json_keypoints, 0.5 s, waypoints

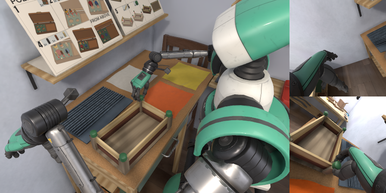R 427 -210 906, 4 4 -100, 44 90 6, 20, tips 15 28 124, 24 63 125, 6 64 124, -10 43 56, -22 42 51. L 520 322 1112, 0 0 -100, -100 0 0, 96, tips 15 12 123, 21 -106 124, 4 -106 125, -13 -107 122, -28 -104 102. Base. Camera 146 525 1585, 25 -72 -65, -94 -33 0
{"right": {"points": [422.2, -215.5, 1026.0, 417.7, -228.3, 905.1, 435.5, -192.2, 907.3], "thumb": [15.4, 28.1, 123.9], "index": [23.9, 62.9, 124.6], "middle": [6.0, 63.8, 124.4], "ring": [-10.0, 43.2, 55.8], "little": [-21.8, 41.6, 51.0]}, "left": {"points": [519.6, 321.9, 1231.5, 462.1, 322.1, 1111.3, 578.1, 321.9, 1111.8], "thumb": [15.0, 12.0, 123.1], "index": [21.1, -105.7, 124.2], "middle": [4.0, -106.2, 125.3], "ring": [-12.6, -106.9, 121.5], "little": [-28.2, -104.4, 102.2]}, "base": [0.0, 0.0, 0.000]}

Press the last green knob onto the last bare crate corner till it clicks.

{"right": {"points": [423.6, -215.5, 1028.7, 421.0, -221.9, 908.2, 432.1, -199.3, 909.4], "thumb": [16.7, 50.2, 116.9], "index": [21.9, 52.9, 121.6], "middle": [5.6, 52.4, 120.3], "ring": [-10.2, 43.2, 55.4], "little": [-21.4, 41.6, 51.1]}, "left": {"points": [521.0, 321.3, 1230.8, 462.9, 321.3, 1110.9, 578.9, 321.3, 1110.8]}, "base": [0.2, -0.1, 0.000]}
